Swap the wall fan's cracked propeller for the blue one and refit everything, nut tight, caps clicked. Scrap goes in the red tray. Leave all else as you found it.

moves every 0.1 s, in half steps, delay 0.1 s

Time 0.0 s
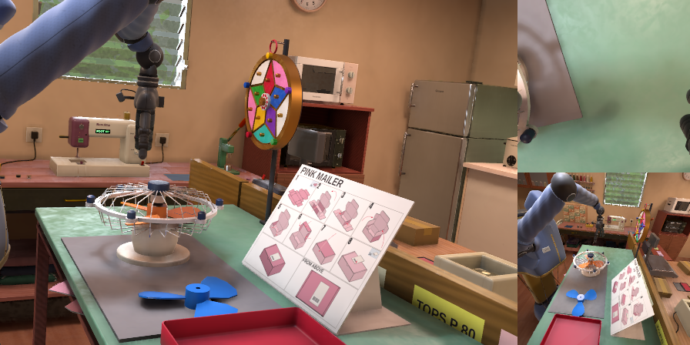C510 R423562658499600500481500598153t500408677i515590678m485590678e439457549

R498498500
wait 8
Rt500501500i500499500m500499500
R498496500t500509500i500491500m500491500
R498494500t500512500i500488500m500488500
R496494500t500511500i500489500m500489500
Rt500509499i500490499m500490499
R498498500t500507499i500489499m500489499
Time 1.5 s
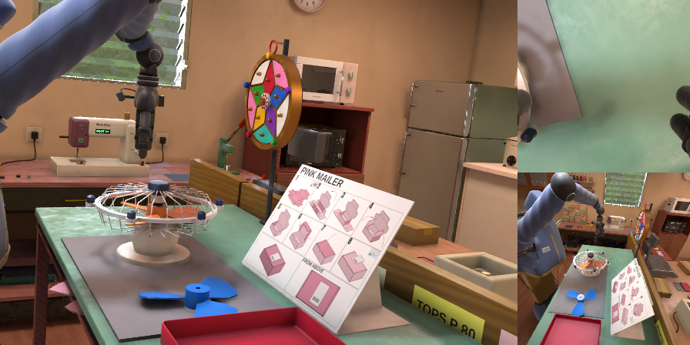C510 R423561658499600500481500598137t500420677i515579679m485579679e439457549

Rt500506500i500489500m500489500
Rt500506500i500488500m500488500
Rt500507500i500488500m500488500
R496496500t500508500i500488500m500488500
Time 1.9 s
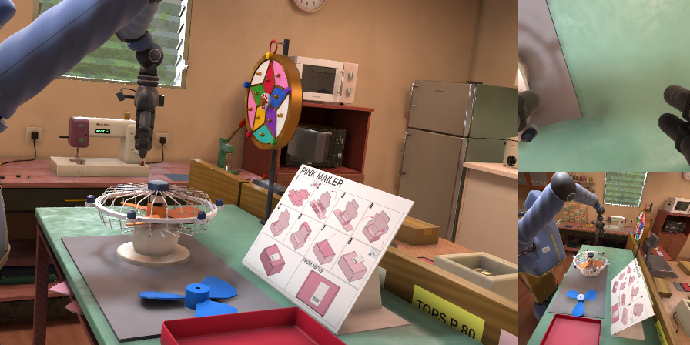C510 R423561658499600500481500598113t500429677i515564678m485564678e439457549

Rt500508500i500488500m500488500
Rt500509500i500488499m500488499
Rt500509500i500488495m500488495
Rt500509500i500488489m500488489
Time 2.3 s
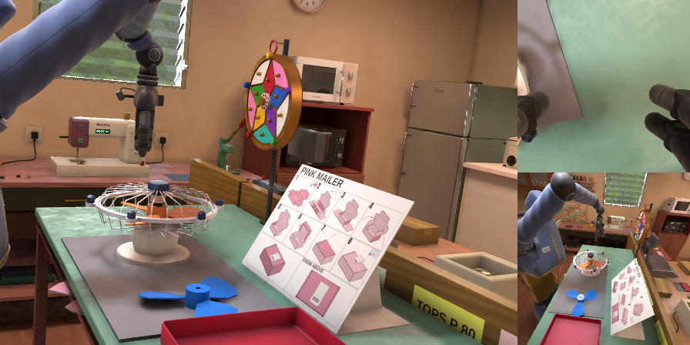C510 R423561658500600500481500598088t500439677i515549678m485549678e439456549

Rt500509500i500486483m500486483
Rt500509500i500489487m500489487
Rt500512493i500490492m500490492 B499501500
Rt500512488i500490498m500490498 B494507500
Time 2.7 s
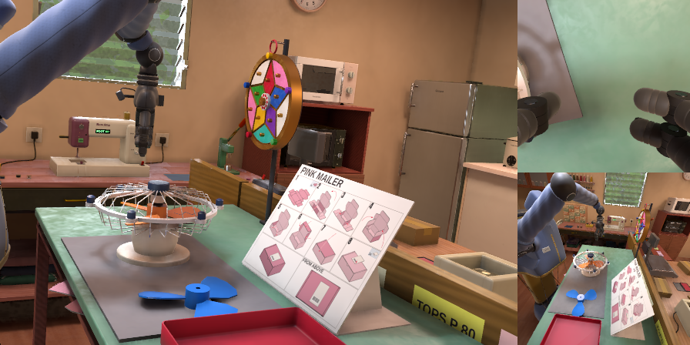C510 R423561658499600500481500598061t500449677i515533661m485533661e438456549

Rt500512484i500494499m500494499 B485516500
R492498505t500512488i500495500m500495500 B475525500
Rt500510493i500497500m500497500 B466533500
Rt500508497 B460539500
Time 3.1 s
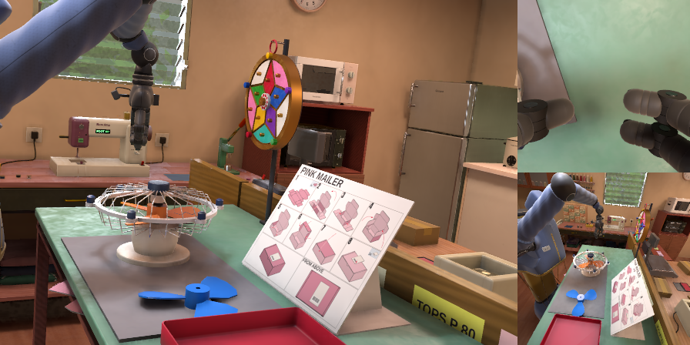C510 R416561663499600501481499598040t500464661i515526660m485526660e431456554

Rt500506499 B457543500
Rt500505500 B456545500
Rt500504500 B456544500
Rt500500501 B460540500
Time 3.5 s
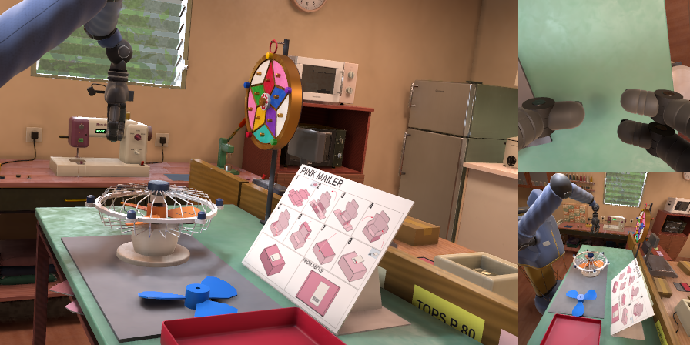C510 R395561677500600500480500598028t500473658i515523660m485523660e411456568

Rt500501499i500498499m500498499 B466534500
Rt500501500i500499500m500499500 B474527500
B482518501
hold
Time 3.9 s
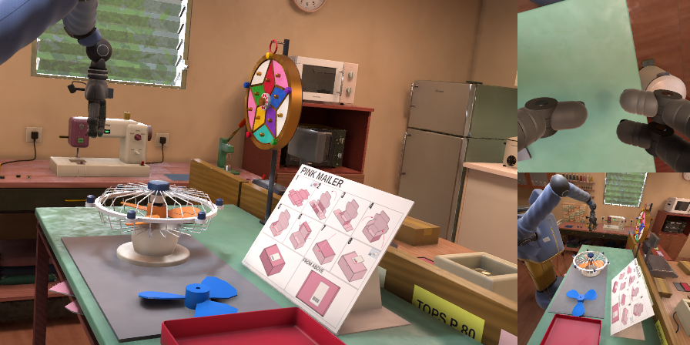C510 R377561689500600500481500598026t500475658i515522660m485522660e394457579

Ri500501500m500501500
hold
hold
hold
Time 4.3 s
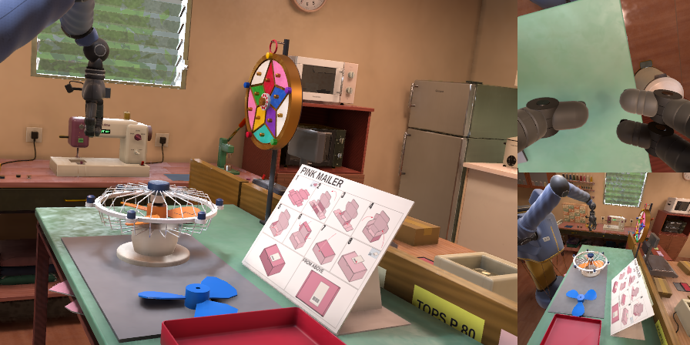C510 R376561690499600500480500598025t500475659i515523660m485523660e391457581

hold
hold
hold
R500486498
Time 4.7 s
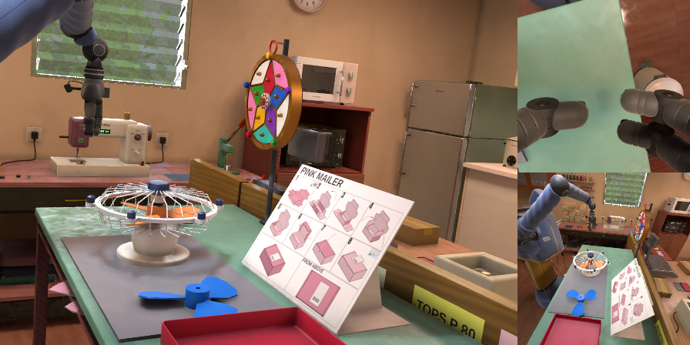C510 R375561690500600500480500598026t500475659i515523660m485523660e391456581

R504472494500498498500
R521458484500492498500
R542452469500484500500e475458458
R566458455500478500500e470450442
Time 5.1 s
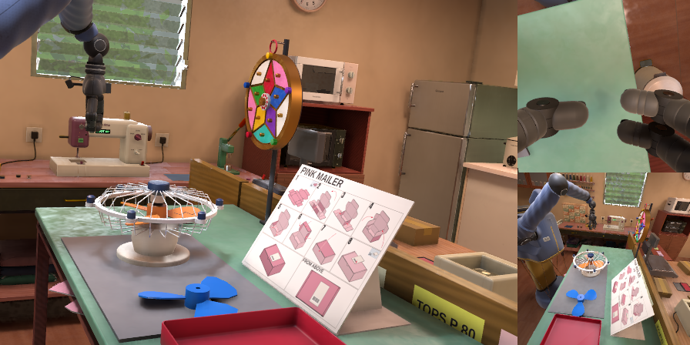C510 R377556689500600500478500598026t500475659i515523660m485523660e390454578

R578470444500474500500e485462439
R585484440500472500500e502482442
R587492440500472500500e510490447
R585496442498472500500e510492451
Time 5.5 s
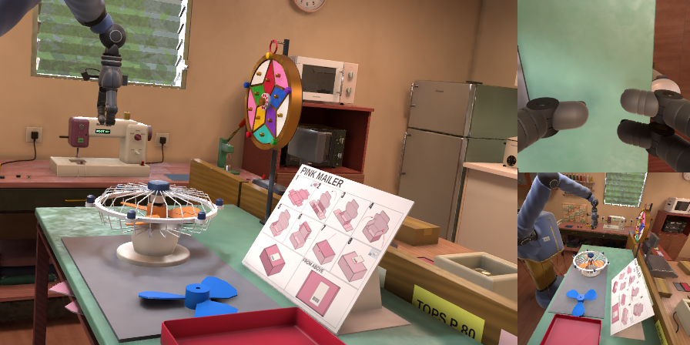C510 R396550676500600501458499591026t500475659i515523660m485523660e387445562

R583496442498472500500e511496455
R583498442500472498500e519504457
R585498442500474498500
R587498442498474498500
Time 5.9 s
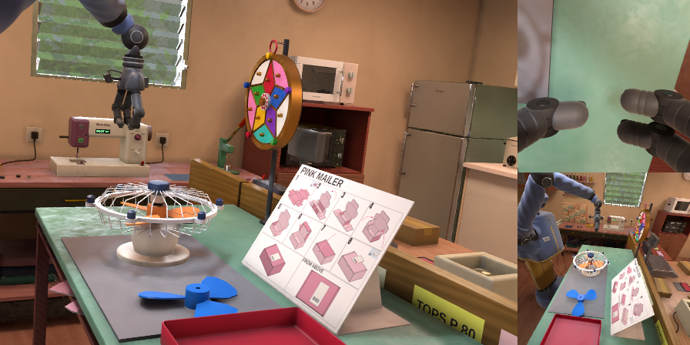C510 R412550665499600501442499581026t500475659i515523660m485523660e389445554

R584498444498472498500
R584498444500472498500
R584498444500472498500e500496474
R585500442498472498500e497496482
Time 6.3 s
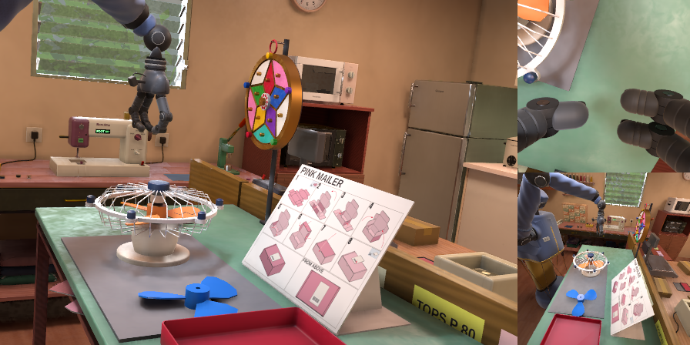C510 R431550652499600501427499568026t500475659i515523660m485523660e391445546

R582500444498472498500e501498486
R576506448498474498500e507504488
R568510455500478498500e509506493
R544514469500486500500
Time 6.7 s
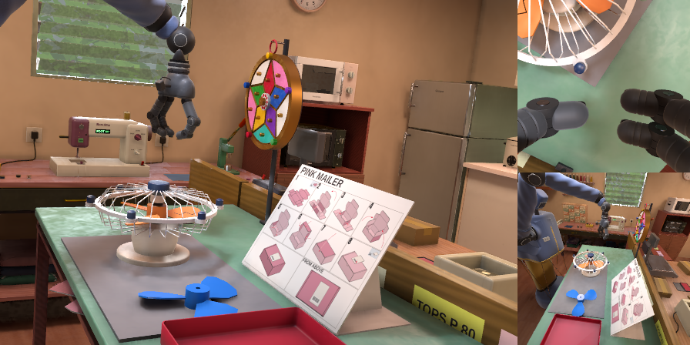C510 R451551638500600500413499550026t500475659i515523660m485523660e391445541

R523512484500492498500
R508508497
hold
hold
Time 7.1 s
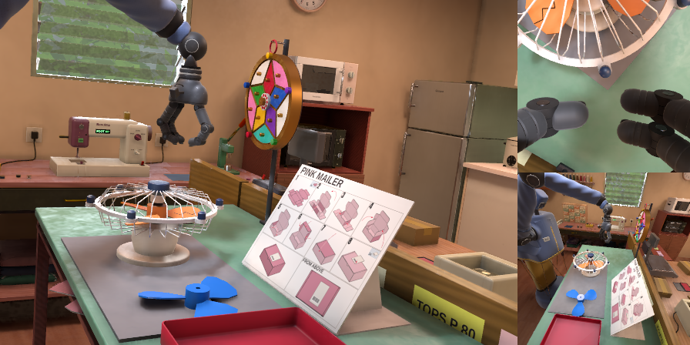C510 R456554635500600501411500545026t500475659i515523660m485523660e392445540

hold
hold
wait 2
R496496504
hold
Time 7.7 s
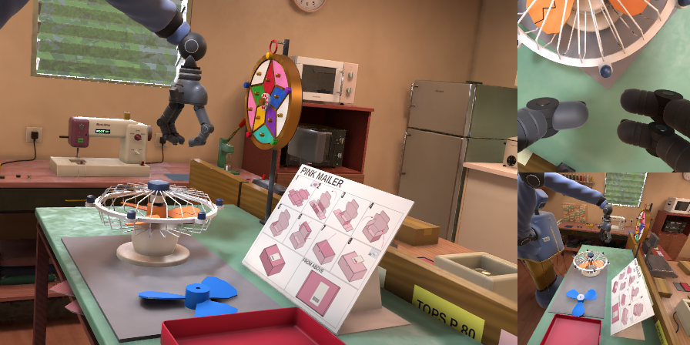C510 R456553635500600500411500545026t500475659i515523660m485523660e392445540

hold
hold
R498512502
R496528502
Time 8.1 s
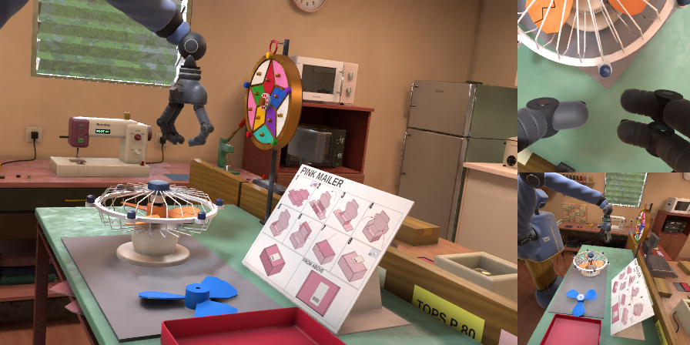C510 R456554635500600501411500545026t500475659i515523660m485523660e393446540

R496554502
R496576500
R496588500e542540503
R496584502500498500500e538538507
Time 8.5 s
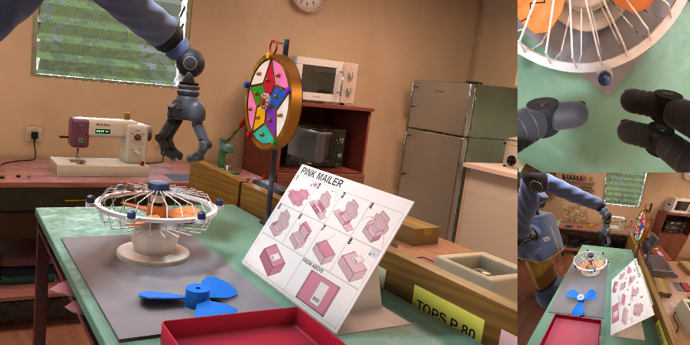C510 R456569635500600500411500545026t500475659i515523660m485523660e400452540

R496562502e532532506
R496538502500500500500e524522502
R496516502
hold
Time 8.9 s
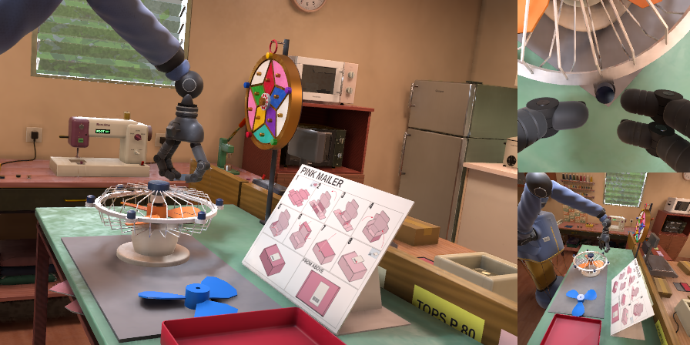C510 R455579635500600500411500545026t500475659i515523660m485523660e404456540

hold
R500506500
R500516500t500503499i500498500m500498500
R500526500t500501500i500500501m500500501
R498528502t500503499i500498500m500498500
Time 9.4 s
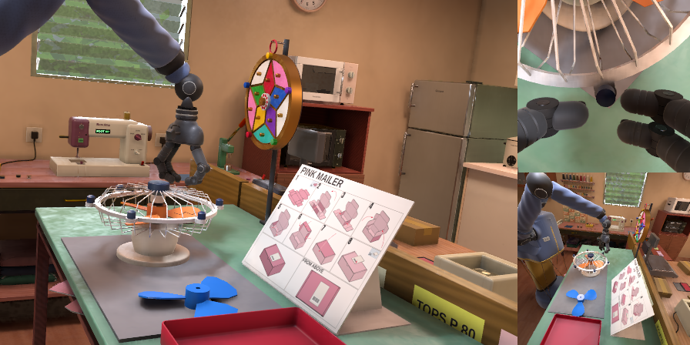C510 R456581635500600500411500545025t500476659i515523660m485523660e405457540

R498522502t500500501i500499500m500499500
R498514502i500499500m500499500
Rt500499500
hold
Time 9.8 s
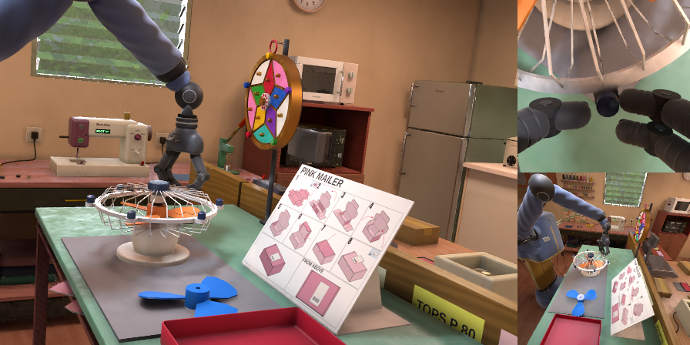C510 R456586635500600500411500545023t500477659i515522660m485522660e408460540

Rt500504500i500496500m500496500
Rt500505500i500495500m500495500
Ri500495500m500495500
Rt500504500i500500499m500495500
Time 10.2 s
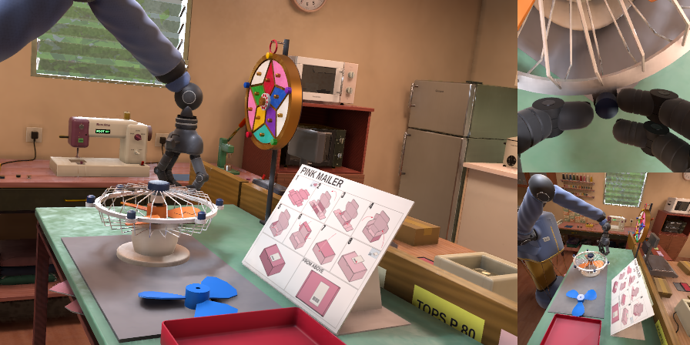C510 R456587635500600500411500545015t500481659i515519661m485518660e408460540

Rt500503500i500501499m500495500
Rt500503500m500495500
Rt500499500m500495500
R496498502t500498500m500495500
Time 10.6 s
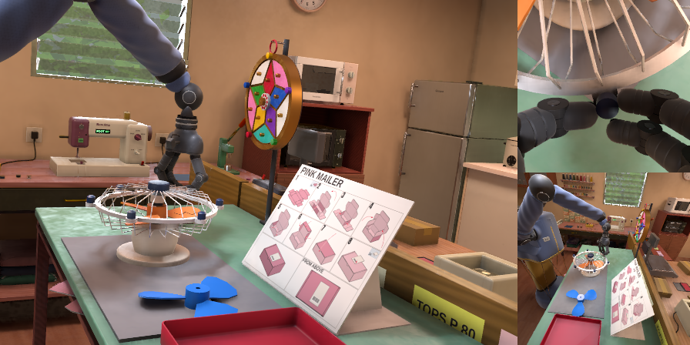C510 R456587635500600500411500545011t500484659i515520660m485513660e408460540

Rm500495500
Rt500503498i500497499m500498498
Rt500511495i500492497m500494496
Rt500517491i500487494m500490493
Rt500516490i500486493m500489493
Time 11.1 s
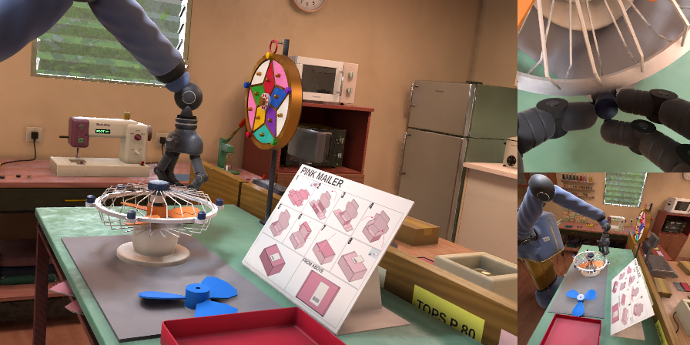C510 R456587635500600500411500545007t500484658i515519660m485508659e408460540

Rt500516490i500484492
Ri500483492m500495498
Rt500516490
Rm500495498
R496494502i500482492
R496482502
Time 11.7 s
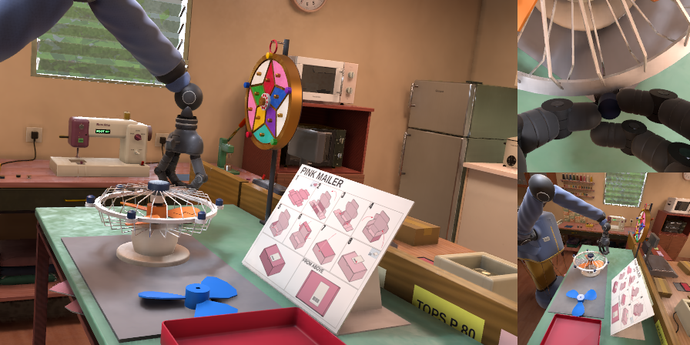C510 R456587635500600500411500545000t500487658i515520660m485499655e408460540

R496468504
R496474502
hold
Rt500513492i500484493m500497498
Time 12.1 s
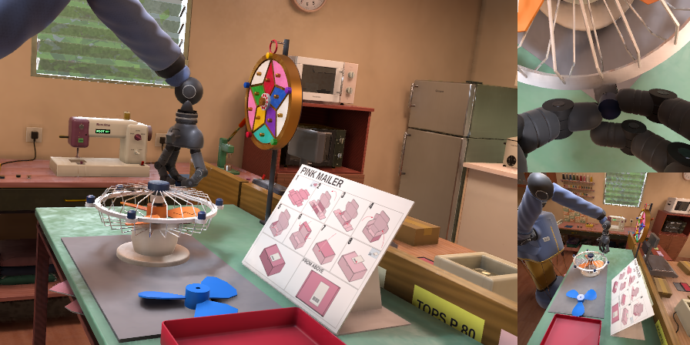C510 R455583635500600500411500545000t500487658i515519660m485499655e406458540

Rt500510495i500487495m500499500
Rt500507497i500489497m500502502
Ri500489496
R496490502t500506497i500491497
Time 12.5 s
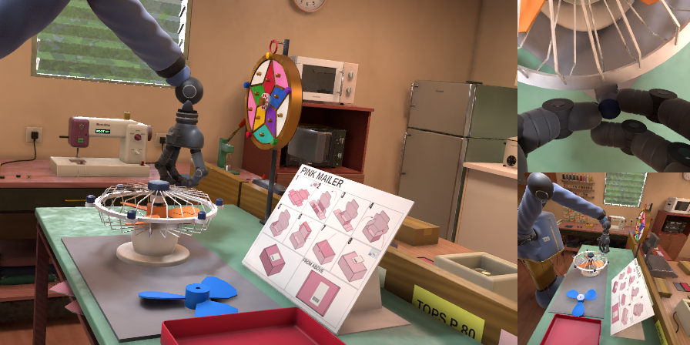C510 R456583635500600500411500545000t500487659i515519661m485500656e406458540

R498478502t500505497m500502501e492492503
R503474518500502500500e491494519
R513482547500508500500t500504497m500502501e501508546
R523502574500514500500t500504498i500492497e513526573
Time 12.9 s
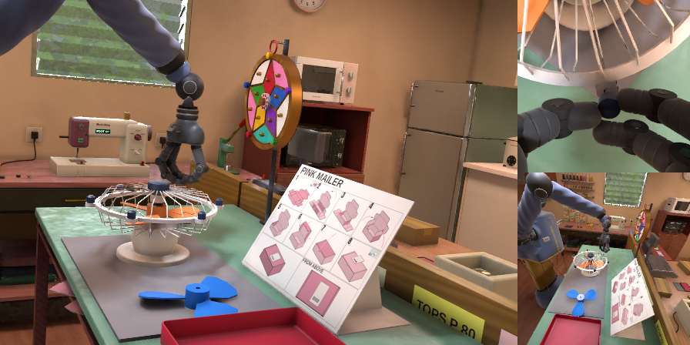C510 R456579636500600500411500545002t500487659i515519661m485502657e405457541

R529524588500516500500m500502501
R531540593500518498500m500501501
R529546590500518498500t500505497
R529548588500518498500t500506497i500491496m500499500
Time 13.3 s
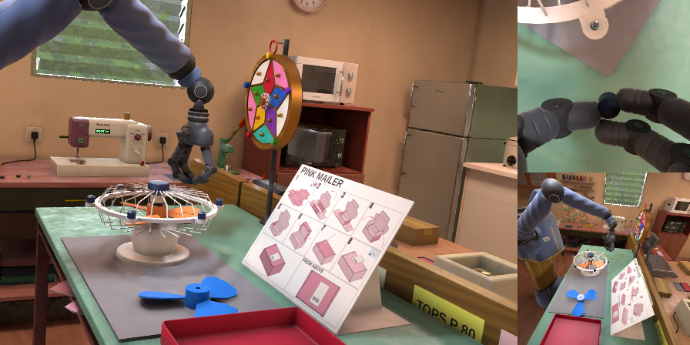C510 R463585655499600500418499557003t500486659i515519661m485504658e409467563

R529550588500516498500t500506496
R527552588500516498500t500507496i500490496m500498499
R527554588500516498500
R528560584502516498500t500507496i500489495e518594588
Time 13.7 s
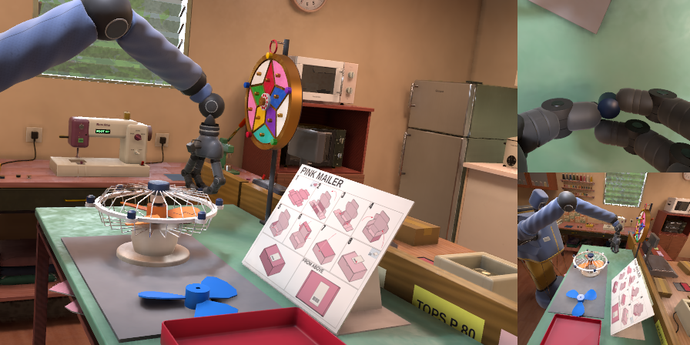C510 R469595671499600499424500565002t500487659i515519661m485503658e411478578

R526568578502516498500e520608580
R520576558500512498500e519606562
R510580533500506496500e521588536
R503570510e519560513
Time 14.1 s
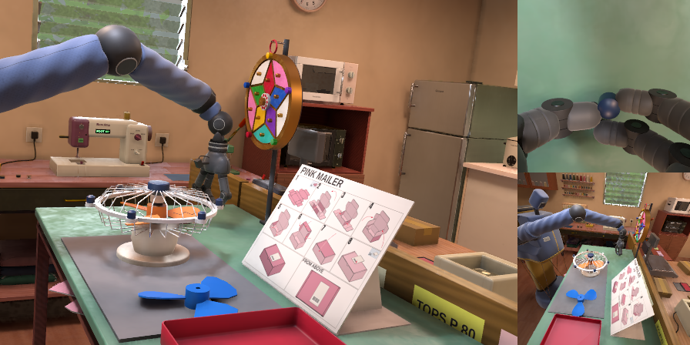C510 R475611688499600500432499573002t500487659i515519661m485502658e415502597

R498550500
R498530498
R498520498t500505497i500492496m500501500
R498512500t500503498i500493497m500502501
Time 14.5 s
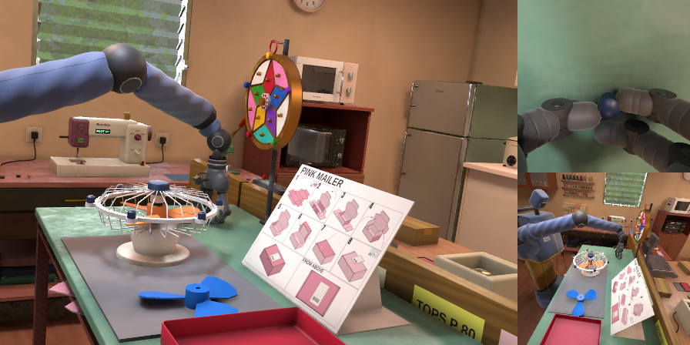C510 R475621689500600500432500573002t500487659i515519661m485502658e417506597

Ri500494498
Rt500504498i500493498
Rt500505498m500499500
Rt500506498i500492498m500499499
Rt500503499i500496499m500499500
Rt500499500i500499500m500501500
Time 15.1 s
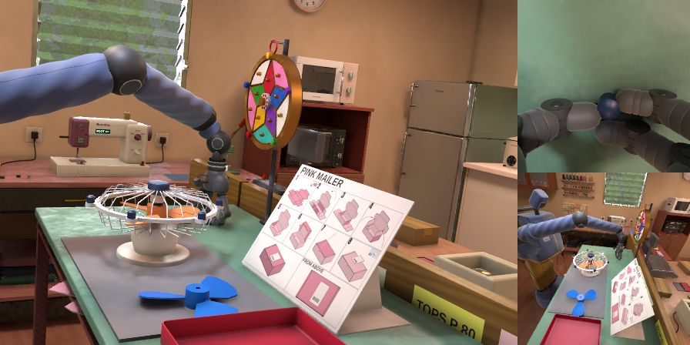C510 R476622689500600500432500573002t500486658i515519660m485503658e417507597

Rt500498500i500501500m500502500
Rt500497500i500503500m500504500
Rt500496501i500504501m500505501
Rt500491501i500509501m500513501
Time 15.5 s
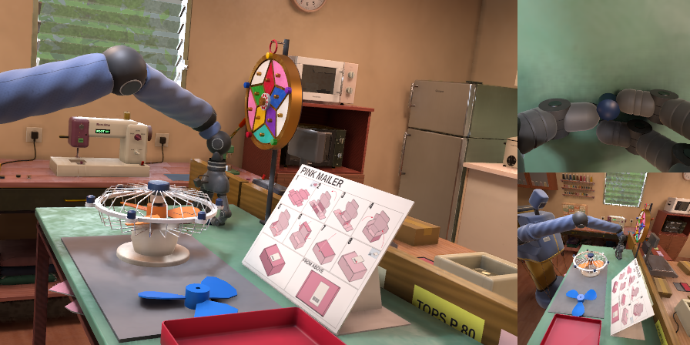C510 R476622689500600500432500573006t500485657i515520658m485505658e418507597

Rt500489502i500511502m500515501
Rt500489503i500511502m500518502
Rt500491503i500510503m500515502
Rm500512502
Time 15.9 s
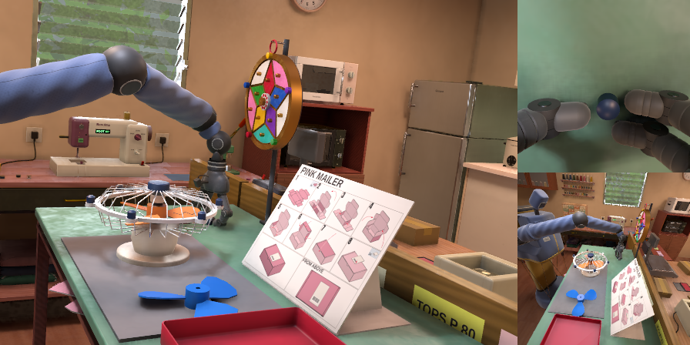C510 R476622689500600500432500573026t500476657i515528659m485520659e418507597

Ri500506503
Rt500500501i500498502m500500501
Rt500502501i500497501m500497501
Ri500496501m500496501
Rt500503500i500496500
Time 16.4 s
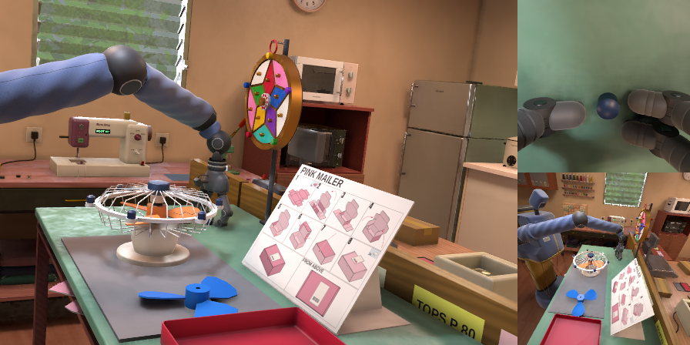C510 R476622689500600500432500573031t500474658i515528659m485525660e417507596

R496498500t500497500i500499501m500503501
R496484500t500495500
R496456498m500505501
R498420496500502500500t500498500m500502500
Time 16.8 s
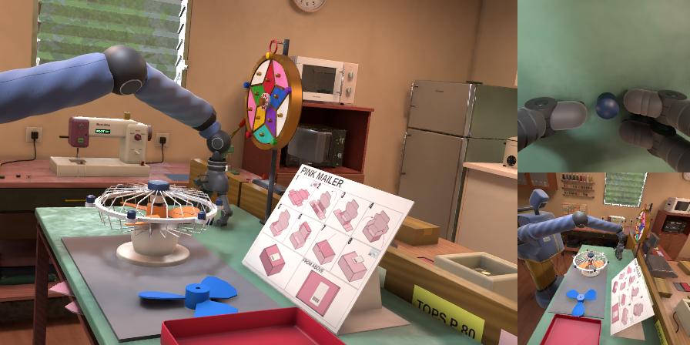C510 R476620689500600500432500573033t500472658i515526660m485526660e417504596

R499400486500504500500
R500394470500506500500t500501500m500499500e483442483
R506400450500512502500
R509410430500516502500
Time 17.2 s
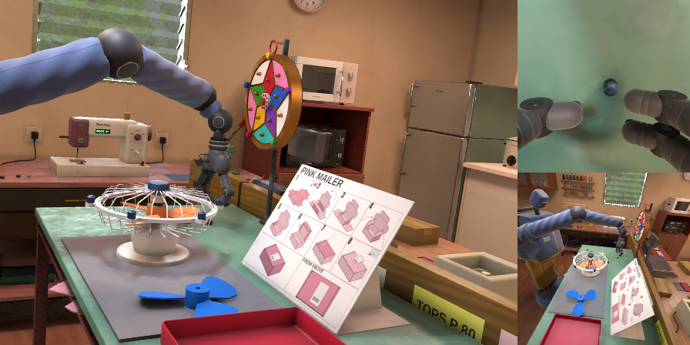C510 R476600685501600500435500576034t500471658i515527660m485527660e414491590

R510428415500520502500
R511440405500522500500
R512454397498526500500e515466413
R514460395498526502500e513472413
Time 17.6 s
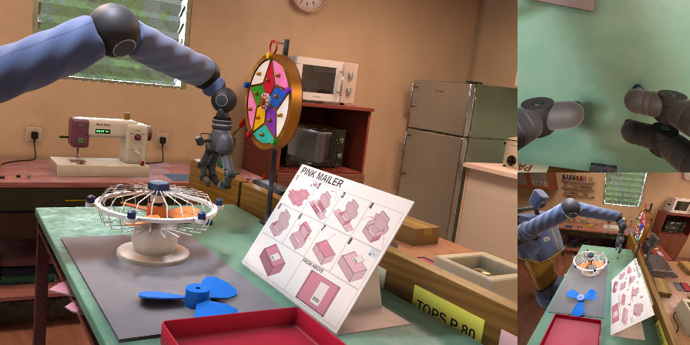C510 R478585667501600501447500585033t500471658i515527660m485527660e417481570

R514466393498526502500e515480411
R514466393498526502500e502470416
R512466393498526502500e492464419
R510466394498526500500e494472419
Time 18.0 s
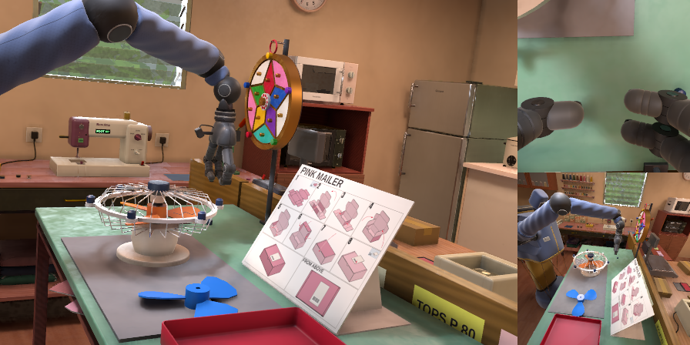C510 R482578643500600500464500593033t500471658i515527660m485527660e417474550

R512470393500526500500e498482416
R514476391500526502500
R514488395498526502500
R511508407498524500500
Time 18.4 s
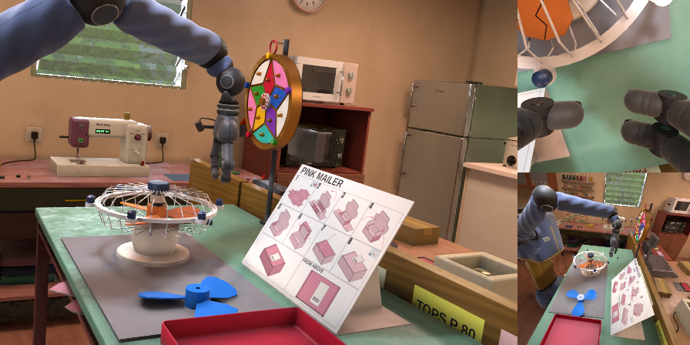C510 R485573620500600501483499599033t500471658i515527660m485527660e417471530

R507524430498518500500
R503530464e512518473
R499522492e508512497
R496508502498500500500e506508504
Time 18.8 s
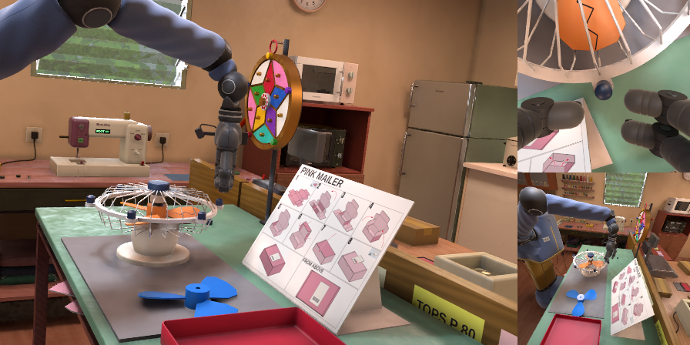C510 R487578607500600501494499600033t500471658i515527660m485527660e418473521

R496500502e504506504
hold
R498498502
R498502502t500505500i500495500m500495500
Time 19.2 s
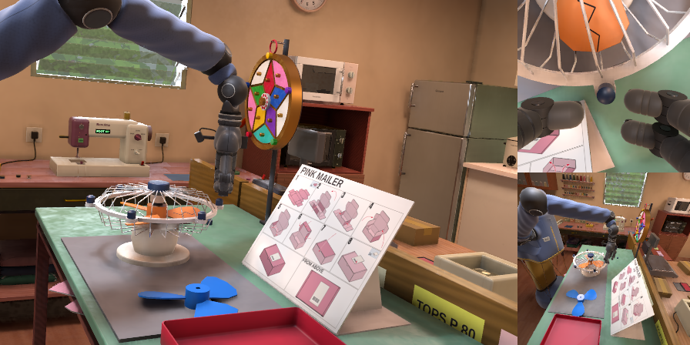C510 R486579607500600500494500600033t500471658i515527660m485527660e418473521

R498510502
R496520502i500496500
R496528502t500502499i500497499m500497499
R498526502t500501500i500499500m500499500
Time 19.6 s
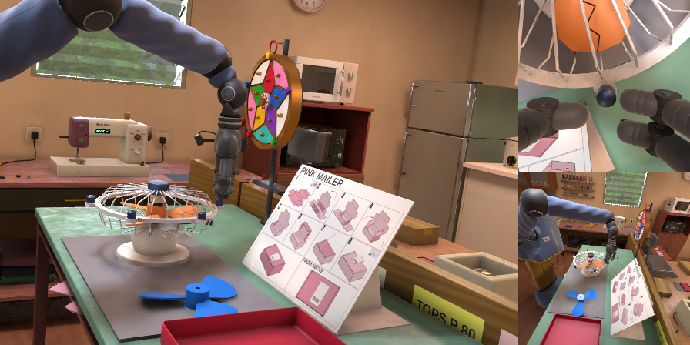C510 R486582607500600500494500600024t500476658i515522660m485523660e419475521

R498518502t500501499i500497499m500497499
R498510502t500500501i500501500m500501500
Ri500501500m500501500
hold
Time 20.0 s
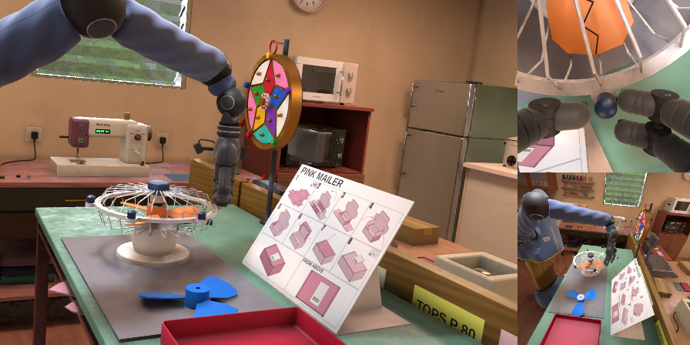C510 R486587607500600500494500600022t500477658i515521660m485521660e421478520

Rt500504500i500496500m500496500
Rt500505500
Rt500505500i500495500m500495500
Rt500504500i500499500m500495500
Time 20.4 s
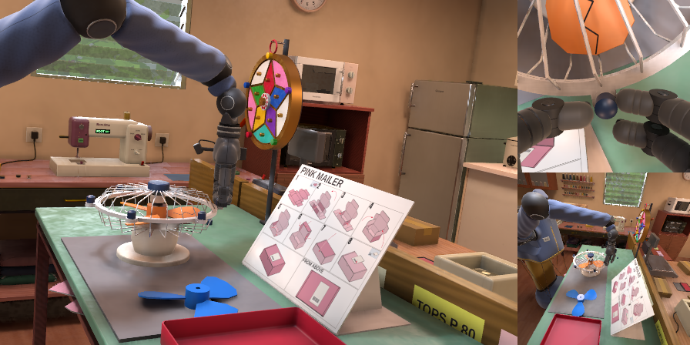C510 R486587607500600500494500600015t500481659i515519660m485518660e421478520

Rt500503500i500501500m500495500
Rt500498500m500495500
Rm500495500
Rm500495500
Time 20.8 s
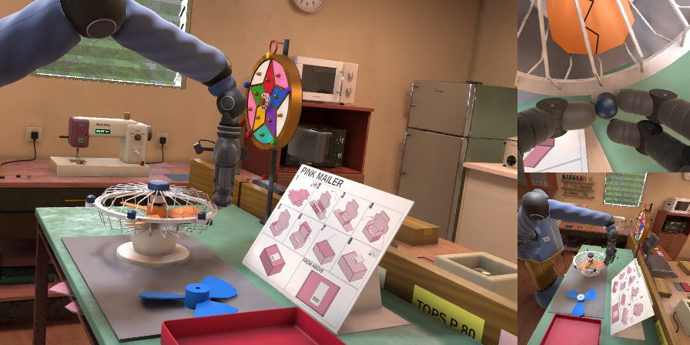C510 R487587607500600500494500600012t500482659i515520660m485513660e421478520

Rm500495500
Rt500501500m500501500
Rt500508497i500494498m500496498
Rt500514493i500489495m500492495
